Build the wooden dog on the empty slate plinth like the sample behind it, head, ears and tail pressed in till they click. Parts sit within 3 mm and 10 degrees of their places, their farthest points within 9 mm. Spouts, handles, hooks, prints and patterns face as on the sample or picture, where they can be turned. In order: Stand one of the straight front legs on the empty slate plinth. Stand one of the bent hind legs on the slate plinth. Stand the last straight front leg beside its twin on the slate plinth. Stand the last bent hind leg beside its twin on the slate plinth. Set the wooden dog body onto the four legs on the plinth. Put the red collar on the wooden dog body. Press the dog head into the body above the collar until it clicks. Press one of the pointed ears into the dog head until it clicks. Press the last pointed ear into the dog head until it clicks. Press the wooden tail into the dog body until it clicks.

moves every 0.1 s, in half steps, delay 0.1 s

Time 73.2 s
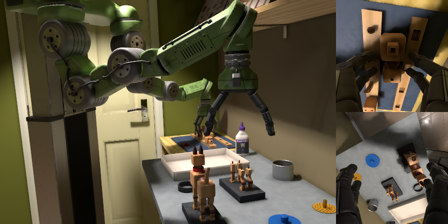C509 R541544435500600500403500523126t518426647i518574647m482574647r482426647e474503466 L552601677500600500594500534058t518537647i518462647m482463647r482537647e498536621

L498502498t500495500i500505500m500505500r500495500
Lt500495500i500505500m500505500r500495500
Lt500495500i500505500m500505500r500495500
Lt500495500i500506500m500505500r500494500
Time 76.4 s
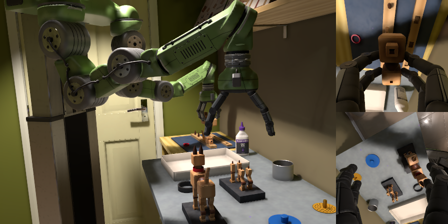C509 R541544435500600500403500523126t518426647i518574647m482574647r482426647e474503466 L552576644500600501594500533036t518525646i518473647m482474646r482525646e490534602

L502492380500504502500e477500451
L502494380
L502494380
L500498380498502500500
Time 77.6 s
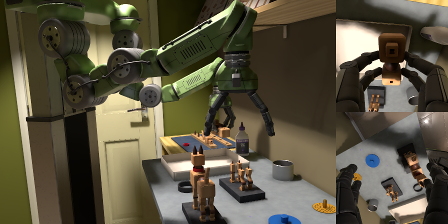C509 R541544435500600500403500523126t518426647i518574647m482574647r482426647e474503466 L555574572499600501596500528036t518525646i518473647m482474646r482525646e482536580

L501496384
L501498384500502500500
L501498384
L501498382498502500500
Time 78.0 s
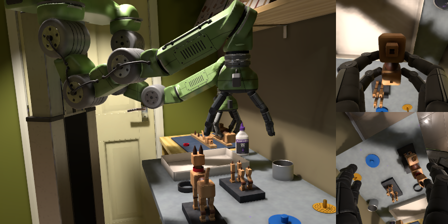C509 R541544435500600500403500523126t518426647i518574647m482574647r482426647e474503466 L555574549499600501596500527036t518525646i518473647m482474646r482525646e487536572

L501498382
L503500385498502500500
L503500385
L503500387498502500500
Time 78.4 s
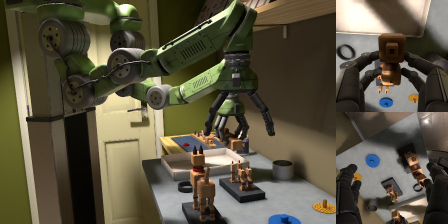C509 R541544434500600500403500523126t518426647i518574647m482574647r482426647e474503466 L556574524499600501597501526036t518525646i518473647m482474646r482525646e494536562

L502502392498502500500
L502506403498502500500
L501510429
L500514457
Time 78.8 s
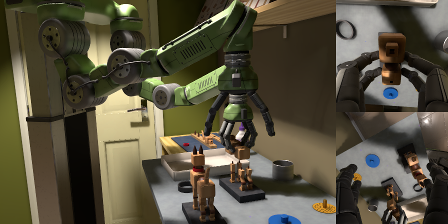C509 R541544434500600500403500523126t518426647i518574647m482574647r482426647e474503466 L557576502498600502597501524036t518525646i518473647m482474646r482525646e500534549

L499510484
hold
hold
hold
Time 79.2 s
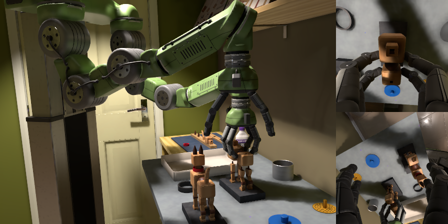C509 R541544434500600500403500523126t518426647i518574647m482574647r482426647e474503466 L557578496499600501597501524036t518525646i518473647m482474646r482525646e502534545

L498498502
hold
L498500502m500532486r500469487
L499500504
hold
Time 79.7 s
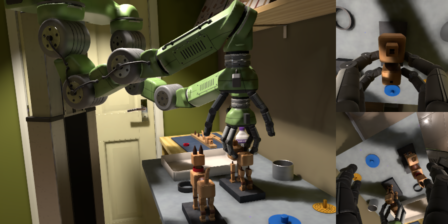C509 R541545434500600500403500523126t518426647i518574647m482574647r482426647e474503466 L557578496499600501597501524036t518525646i518473647m482474646r482525646e501535545

hold
hold
L498498502500502500500
L498500502500504498500
L498502502
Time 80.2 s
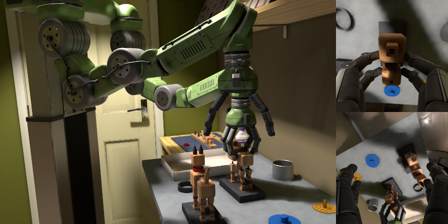C509 R541544434500600500403500523126t518426647i518574647m482574647r482426647e474503466 L557578496499600501597501524036t518525646i518473646m482474646r482525646e501535546

L498502502
L500502502
L500504502
L498508502
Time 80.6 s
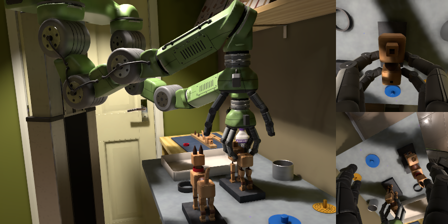C509 R541544434500600500403500523126t518426647i518574647m482574647r482426647e474503466 L557579496500600501597500522036t518525646i518473646m482474646r482525646e501535546

L498508502
L498508502
L500508502
L498506502
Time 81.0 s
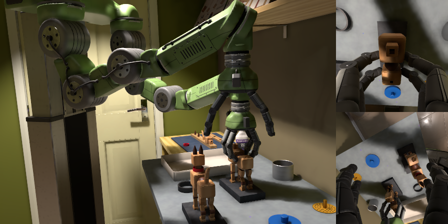C509 R541544434500600500403500523126t518426647i518574647m482574647r482426647e474503466 L557581496500600501597500522036t518525646i518473646m482474646r482525646e501536546

hold
L498500502
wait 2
Lt500483494i500529490m500528490r500472490
Lt500496501i500513499m500512499r500489500
Lt500521505i500484505m500487504r500513504
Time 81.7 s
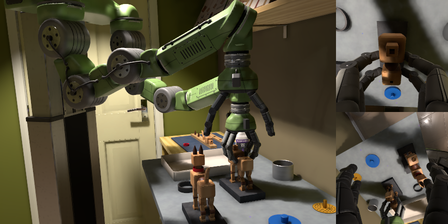C509 R541544434500600500403500523126t518426647i518574647m482574647r482426647e474503466 L557582496500600501597500522036t518526646i518473646m482474646r482525646e501537546

Lt500540503i500462502m500463503r500537503
L499504504502500500500t500541499i500458500m500459501r500540500
L500500502t500527495i500468495m500468496r500532496
Lt500510497i500484496m500482496r500519496
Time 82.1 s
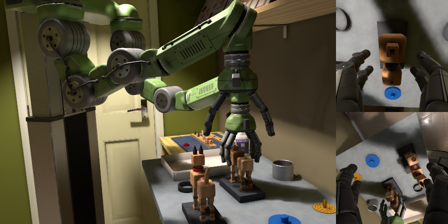C509 R541544434500600500403500523126t518426647i518574647m482574647r482426647e474503466 L557582496500600501597500522104t518562651i518442651m482444651r482555651e501537546

Lt500504498r500510497
Lt500502499i500497499
Lt500502499
hold
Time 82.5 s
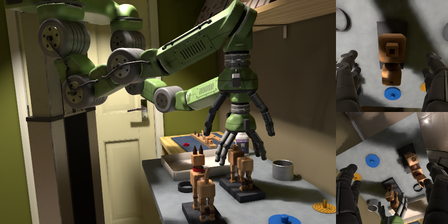C509 R541544434500600500403500523126t518426647i518574647m482574647r482426647e474503466 L557582496500600502597500522126t518573647i518427647m482427647r482573647e501537545

L499488504t500490500i500505500m500505500r500495500
L499472506t500487500i500511500m500511500r500489500
L503452517500498500500t500488500i500511500m500511500r500488500
L508436536500496500500t500493500i500510499m500510499r500489500
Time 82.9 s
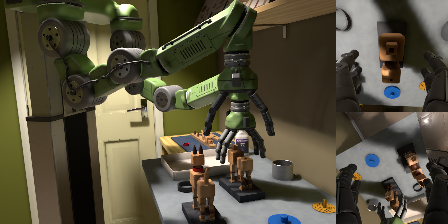C509 R541545434500600500403500523126t518426647i518574647m482574647r482426647e474503466 L557580497500600502597500522117t518565647i518432647m482432647r482568647e501536546

L515434562500494500500t500495500i500510499m500510499r500489500
L520446589500492500500t500496500i500511500m500510500r500489500
L523462608500488500500t500495500i500512500m500511500r500489500
L521476616500486500500t500494500i500512498m500512498r500489498
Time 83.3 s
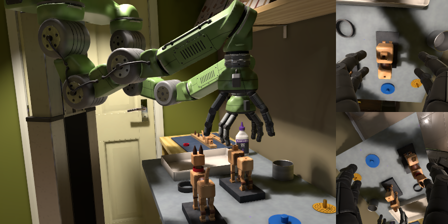C509 R541545434500600500403500523126t518426647i518574647m482574647r482426647e474503466 L560568508500600501596500526095t518556647i518446647m482446647r482554647e501530551

L517488617502484500500t500493500i500512494m500511495r500489493
L513496618502484500500t500492500i500513487m500512488r500488488
L509502618502482500500t500492497i500512486m500512486r500488486
L505504619502480500500t500491493i500509490m500510489r500491490
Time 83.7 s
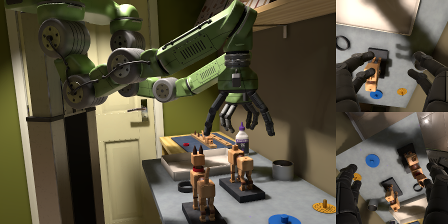C509 R541544434500600500403500523126t518426647i518574647m482574647r482426647e474503466 L564564531500600501593500536070t518548647i518462640m482461641r482538640e499529563

L498506620502480500500t500491491i500503496m500504495r500496496
L492506619500480500500t500490488i500502499m500502499r500498499
L488506618500480500500t500490493i500503499m500503499r500497499
L483504617502480500500t500493501i500510497m500510497r500490497
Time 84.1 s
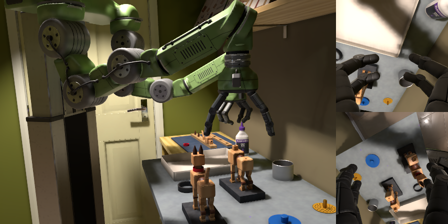C509 R541544434500600500403500523126t518426647i518574647m482574647r482426647e474503466 L564566555500600500587500549049t518535637i518470631m482470631r482530631e494531573

L477504614502478500500t500503501i500499500m500501500r500499500
L473506613502478500500t500499496i500497501m500498501r500502501
L467506614502478500500
L461504611500480500500
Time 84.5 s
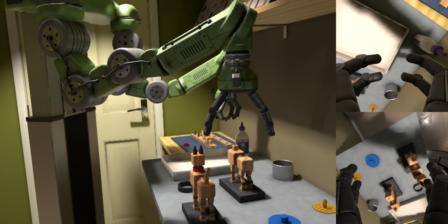C509 R541544435500600500403500523126t518426647i518574647m482574647r482426647e474503466 L560567579500600500579500562043t518532634i518473630m482474630r482526630e488532581

L458504608500480500500
L452506607502480500500m500499500r500501500
L448506604502480500500
L445508602502482502500
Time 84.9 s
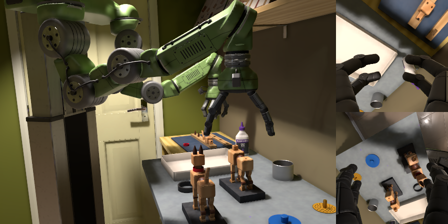C509 R541544435500600500403500523126t518426647i518574647m482574647r482426647e474503466 L552568601501600500569500573042t518529631i518471631m482472631r482528631e481533586

L439514599502484502500e473498513
L438522596502484500500e472504511
L437534590502486500500e472512507
L436550584502488500500
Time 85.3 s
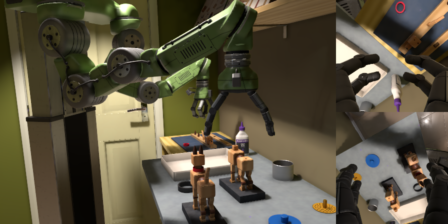C509 R541544435500600500403500523126t518426647i518574647m482574647r482426647e474503466 L540571622500600500559500580042t518529631i518471631m482471631r482529631e475533589

L442566573500490500500
L450582560500492500500
L461592544502494500500
L473594527502496500500
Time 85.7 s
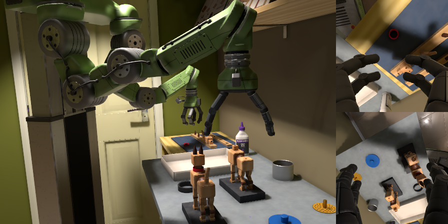C509 R541544435500600500403500523126t518426647i518574647m482574647r482426647e474503466 L529584637500600499553501585042t518529631i518471631m482471631r482529631e471540590

L485584516
L493562505502498500500
L498536502
L498514500
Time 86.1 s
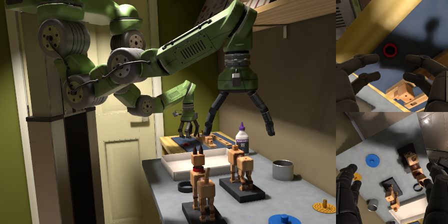C509 R541544435500600500403500523126t518426647i518574647m482574647r482426647e474503466 L525601641500600499551501586042t518529631i518471631m482471631r482529631e469548590

L498502500
hold
hold
hold
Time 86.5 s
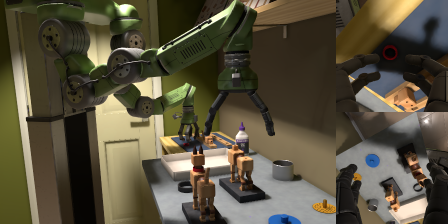C509 R541544435500600500403500523126t518426647i518574647m482574647r482426647e474503466 L525603641500600500551500586042t518529631i518471631m482471631r482529631e469549590

hold
L500498498
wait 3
L496510497t500498499i500502499m500502499r500498499
L495522495t500495499i500507498m500507498r500493498
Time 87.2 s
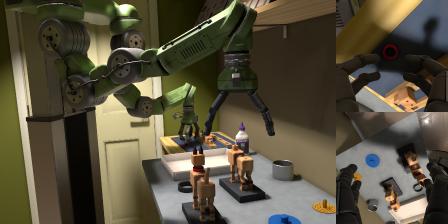C509 R541544435500600500403500523126t518426647i518574647m482574647r482426647e474503466 L525603641500600500551500586042t518529631i518471631m482471631r482529631e469549590

L495528495t500498499i500502499m500502499r500497499
L496528497t500495499i500507498m500507498r500493498
L498522498t500501501i500498501m500498501r500502501
L498514498
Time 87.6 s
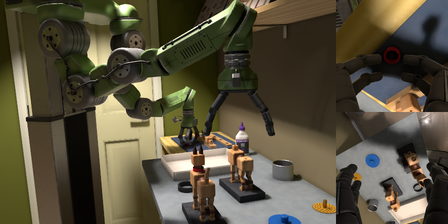C509 R541544435500600500403500523126t518426647i518574647m482574647r482426647e474503466 L525608640500600500551500586034t518525629i518476629m482476629r482524629e468551589

hold
L498502500
hold
hold
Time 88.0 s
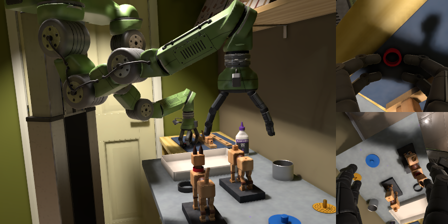C509 R541544435500600500403500523126t518426647i518574647m482574647r482426647e474503466 L525610640500600500551500586037t518526631i518474630m482474630r482526630e468551589

Lt500496500i500502500m500502500r500498500
Lt500494500i500505500m500505500r500495500
hold
Li500505500m500505500r500495500
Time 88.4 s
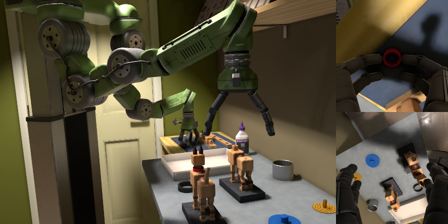C509 R541544435500600500403500523126t518426647i518574647m482574647r482426647e474503466 L525610640500600500551500586030t518522631i518476630m482476630r482524630e468551589

Lt500503500i500499500m500505500r500495500
Li500499500m500505500r500495500
Lm500505500r500495500
Lm500505500r500495500
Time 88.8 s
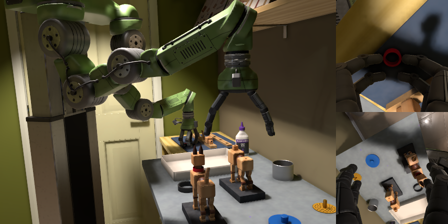C509 R541544435500600500403500523126t518426647i518574647m482574647r482426647e474503466 L525610640500600500551500586032t518524631i518476630m482482630r482518630e468551589

Lm500505500r500495500
Lm500505500r500495500
Lm500505500r500495500
Lm500505500r500495500
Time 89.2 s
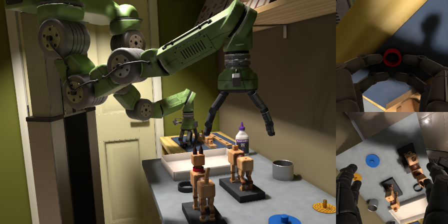C509 R541544435500600500403500523126t518426647i518574647m482574647r482426647e474503466 L525610640500600500551500586032t518525631i518476631m482488630r482512630e468551589

Lm500505500r500495500
Lm500505500r500495500
Lt500497500m500502500r500498500
Lt500493499i500505499m500503498r500497498
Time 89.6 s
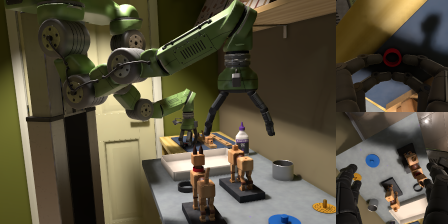C509 R541544435500600500403500523126t518426647i518574647m482574647r482426647e474503466 L525610640500600500551500586032t518524631i518476631m482493631r482507631e468551589

Lt500494500i500502500m500503500r500497500
Li500501500m500501500r500499500
Lt500495499i500505498m500505498r500495498
Lt500493496i500510495m500509494r500491494
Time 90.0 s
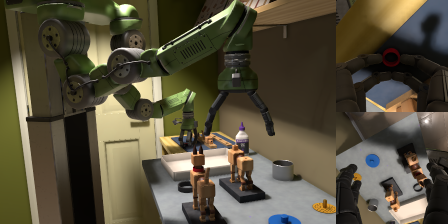C509 R541544435500600500403500523126t518426647i518574647m482574647r482426647e474503466 L525610640500600500551500586027t518520631i518476631m482493631r482507631e468551589

Lt500492496i500512495m500510493r500490493
Lt500493496i500512495
Lt500492497i500513496m500511494r500489494
hold
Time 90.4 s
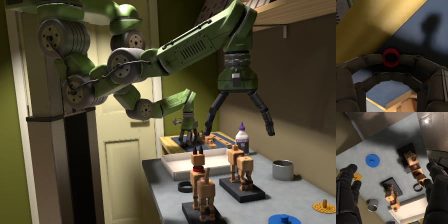C509 R541544435500600500403500523126t518426647i518574647m482574647r482426647e474503466 L525610640500600500551500586025t518518631i518477630m482494630r482506630e468551589

Lt500492496
L498496500
L500482502
L504462503
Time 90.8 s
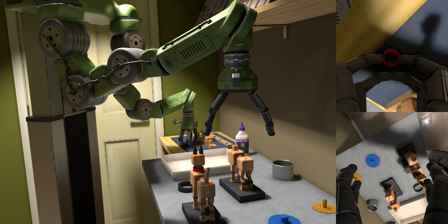C509 R541544435500600500403500523126t518426647i518574647m482574647r482426647e474503466 L525610640500600500551500586025t518518631i518477631m482494631r482506631e468551589

L521442506
L543432508
L567432500
L581442482
